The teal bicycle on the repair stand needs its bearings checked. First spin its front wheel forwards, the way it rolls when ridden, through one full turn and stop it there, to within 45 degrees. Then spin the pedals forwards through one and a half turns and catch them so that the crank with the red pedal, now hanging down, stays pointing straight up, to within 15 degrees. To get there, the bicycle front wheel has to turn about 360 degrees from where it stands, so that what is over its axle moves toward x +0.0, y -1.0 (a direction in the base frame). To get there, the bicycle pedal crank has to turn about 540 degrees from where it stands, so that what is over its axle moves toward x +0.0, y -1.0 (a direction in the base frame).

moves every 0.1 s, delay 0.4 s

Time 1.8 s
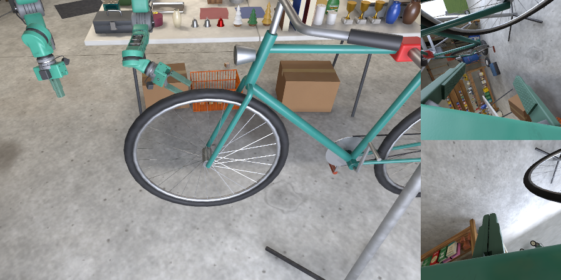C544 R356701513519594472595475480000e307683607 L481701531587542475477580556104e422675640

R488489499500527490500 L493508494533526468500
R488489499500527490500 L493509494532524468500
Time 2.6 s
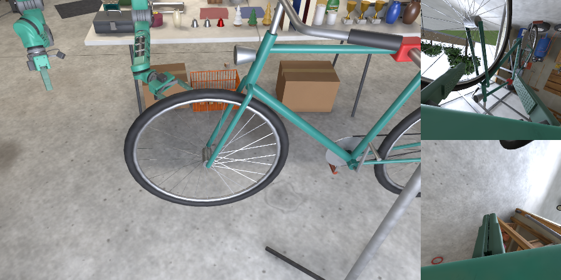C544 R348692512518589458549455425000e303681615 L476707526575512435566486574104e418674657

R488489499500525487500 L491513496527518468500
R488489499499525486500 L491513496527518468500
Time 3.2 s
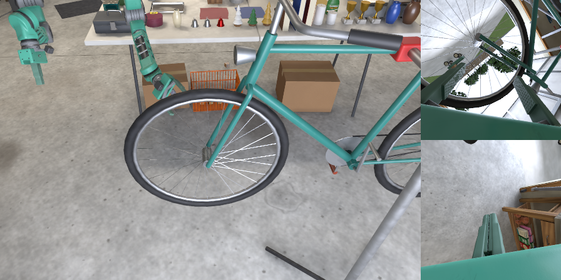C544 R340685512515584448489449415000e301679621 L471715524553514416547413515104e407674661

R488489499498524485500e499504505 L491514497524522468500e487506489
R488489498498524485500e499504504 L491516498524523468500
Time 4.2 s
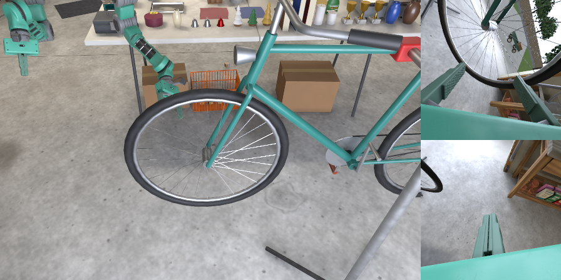C544 R329675511509575435415471455000e300680627 L463728522518546413437437454104e397681653

R492493500498514489500 L495511502514522481500e510507491
R494494500498510492500 L497508502510516486500
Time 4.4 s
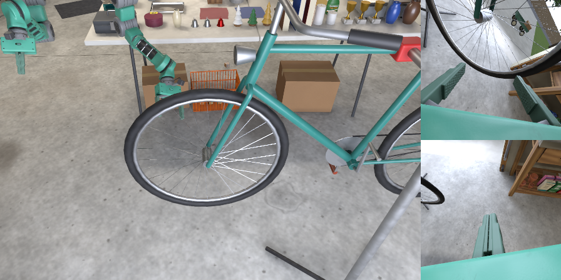C544 R327673511507573432407481469000e300681628 L462731522512555417417459461104e398683650

R496497500499507495500e501507497 L498506501507511490500e504502497
R498498500499504497500 L499503501504507494500
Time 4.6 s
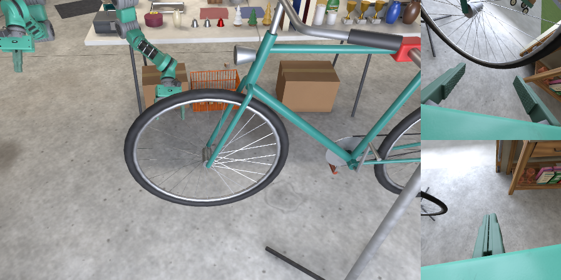C544 R325671511505571430402489482000e300681628 L461734523507563422405479475104e400684648

L499501500
hold
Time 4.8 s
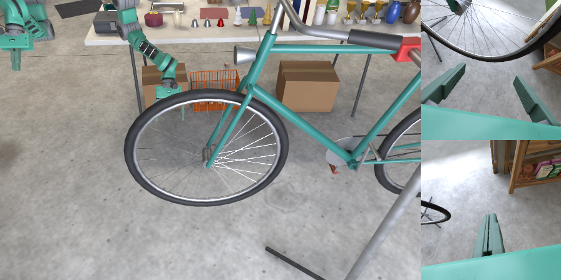C544 R323669511504570429401496490000e300680629 L460736523504569427401492487104e402686646

hold
hold
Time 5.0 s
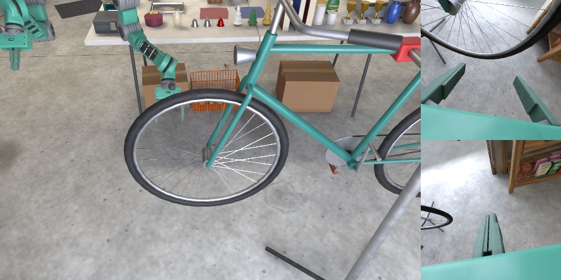C544 R323669511503570428400499495000e300681629 L460737524504571430400499494104e403686645

R500501500 L500501500
R500504500 L500504500
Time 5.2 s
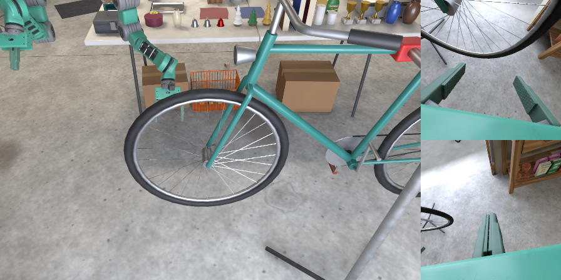C544 R323669511503569428400500495000e300682629 L460737523504572430400500495104e403686645

R499510500e501511499 L500510500e500512499
R499517500e500519498 L500517500e501520499
R500525500e501528497 L500524500e500528500
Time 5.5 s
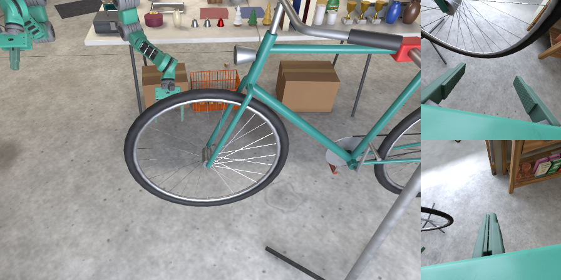C544 R323669511503569428400500495000e300682629 L459737523503572430400500495104e403686645

R500528500e500528499 L500528500e500528500
R500534500e499528503 L500534501e500529499
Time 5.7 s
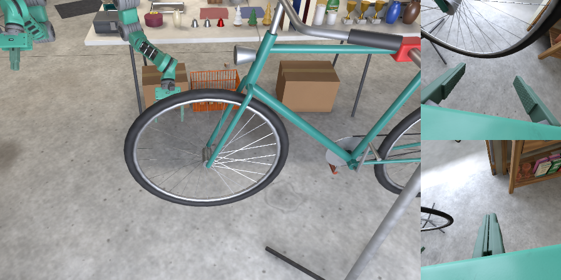C544 R323669511503569428400500495000e300683629 L459738523503572430400500495104e403687645

R500532500e499527503 L500532500e501528499
R500528501e500526501 L500528500e500526500
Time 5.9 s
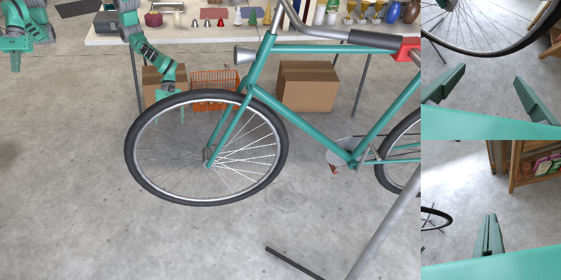C544 R322672511503569428400500495000e300686629 L459741523503572430400500495104e403690645

R500525500e500526500 L500525500e500526499
R500526500e500526500 L500526500e500526500
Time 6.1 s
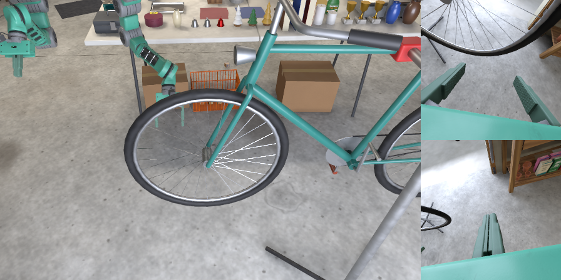C544 R322679511503569428400500495000e300694629 L459748523503572430400500495104e403698645

R500526500e500525500 L500526500e500526500
R500525500e500525499 L500525500e501526499
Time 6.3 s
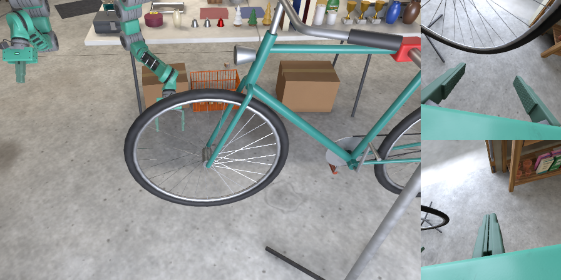C544 R322684511503569428400500495000e300696630 L459753524503572430400500495104e403701645

R500525500e500526499 L500525500e500526499
R500525500e500525499 L500524500e500525499
